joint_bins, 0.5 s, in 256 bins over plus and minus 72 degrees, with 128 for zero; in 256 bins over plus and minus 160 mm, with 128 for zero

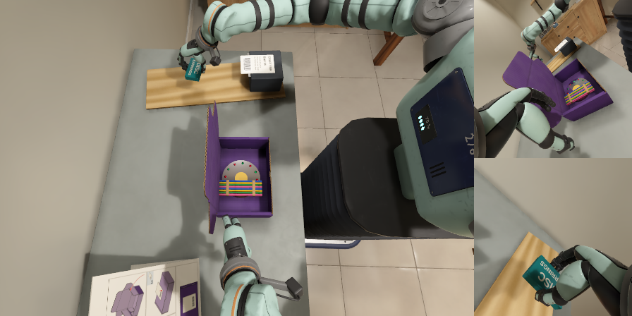R joints 42 50 -28 86 60 -82 62, 597 -336 917, 0 0 -100, 99 -17 0, 39, tips 13 11 105, 18 63 105, 4 63 105. L joints 55 70 -50 113 113 -66 -3, 443 180 993, 0 0 -100, -34 94 0, 60, tips 13 -3 105, 18 -75 105, 4 -76 105. Torso joints 285. Base. Camera 445 182 1533, 1 -33 -94, -100 -3 0

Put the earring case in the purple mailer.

128 131 129 132 132 124 128 76 128 128 128 128 128 128 128 128 128 128 128 128 128 128 128 128 191 128 128 128 128 128 128 128 128 128 128 128 128 128
